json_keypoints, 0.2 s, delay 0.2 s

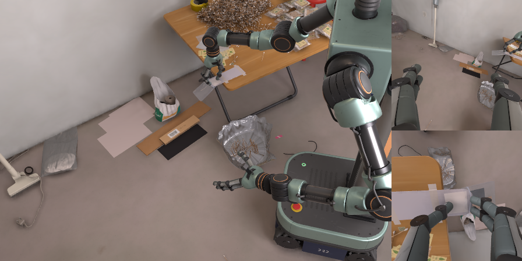R 611 -291 564, 1 0 -100, 69 72 1, 31, tips 0 -16 147, 12 33 147, -12 33 147. L 399 253 637, 84 -39 -38, -34 -92 18, 126, tips 0 75 145, 12 -74 147, -12 -74 147. Camera 146 1086 1853, 27 -61 -75, -95 -29 -10
{"right": {"points": [609.7, -291.6, 684.1, 593.3, -309.5, 563.8, 629.0, -272.5, 564.4], "thumb": [0.0, -15.5, 146.8], "index": [11.5, 32.7, 146.6], "middle": [-11.5, 33.3, 146.9]}, "left": {"points": [298.4, 299.9, 682.3, 374.3, 186.0, 650.6, 424.6, 320.6, 624.0], "thumb": [0.0, 75.2, 145.4], "index": [11.5, -74.1, 146.5], "middle": [-11.5, -74.1, 146.5]}}

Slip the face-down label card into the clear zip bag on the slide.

{"right": {"points": [608.3, -292.4, 679.7, 592.9, -308.6, 559.4, 625.7, -274.7, 559.9], "thumb": [0.0, -10.3, 144.2], "index": [11.5, 32.3, 146.5], "middle": [-11.5, 33.0, 146.9]}, "left": {"points": [298.8, 299.6, 682.2, 374.7, 185.8, 650.4, 425.0, 320.4, 624.0]}}
